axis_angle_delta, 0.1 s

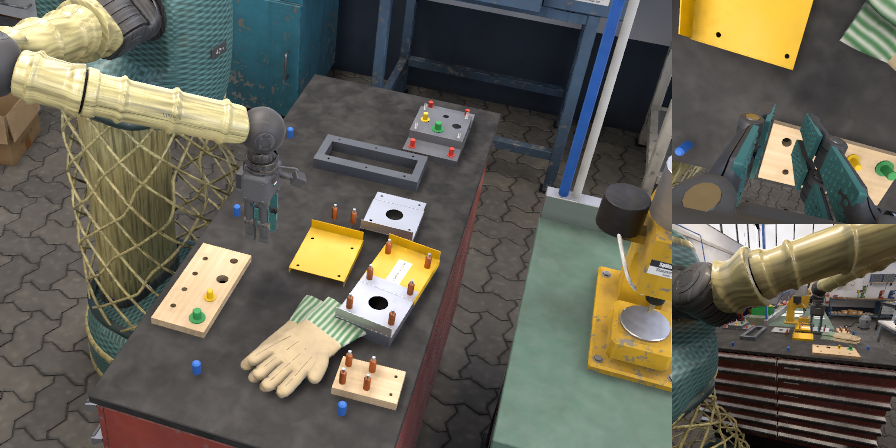R 606 -409 109, 0 0 -100, 21 -98 0, 30. Base. Camera 1363 -1543 1214, -36 69 -62, 86 50 7

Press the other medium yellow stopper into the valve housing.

position: -0.7 -5.6 -0.1; rotation: -0.96 0.20 -0.18 0.6
base: 0.0 0.0 0.0
